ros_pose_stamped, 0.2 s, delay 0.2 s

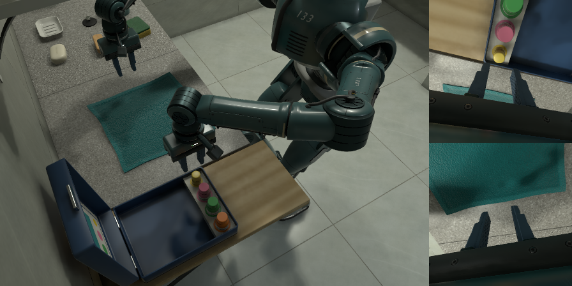R 583 -160 105, 1 -1 -100, 98 18 1, 36. L 513 254 120, -1 0 -100, 99 14 -1, 35. Base. Camera 632 701 837, -22 -54 -81, -93 38 0
right_pose: {position: {x: 0.5833, y: -0.1596, z: 0.1049}, orientation: {x: 0.641, y: 0.768, z: 0.000, w: 0.005}}
right_gripper: {position: 0.0358}
left_pose: {position: {x: 0.5130, y: 0.2538, z: 0.1198}, orientation: {x: -0.655, y: -0.756, z: 0.002, w: 0.002}}
left_gripper: {position: 0.0350}
base: {forward: 0.0000, left: 0.0000, turn_left: 0.000}

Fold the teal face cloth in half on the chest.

right_pose: {position: {x: 0.5832, y: -0.1597, z: 0.1048}, orientation: {x: 0.641, y: 0.768, z: 0.000, w: 0.004}}
left_pose: {position: {x: 0.5279, y: 0.1553, z: 0.1103}, orientation: {x: -0.647, y: -0.763, z: 0.001, w: 0.001}}
base: {forward: 0.0000, left: 0.0001, turn_left: 0.000}
